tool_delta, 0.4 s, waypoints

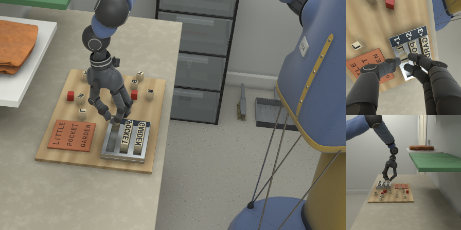R -89 1054 1358, 19 98 -1, 88 -17 -44, 10, tips 0 -17 176, 15 20 178, -15 12 176. Base. Camera 1148, 5 61 79, 100 -9 0

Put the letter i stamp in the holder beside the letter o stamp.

R500499505497501507490t500505497i500491497m500501500 B500500500
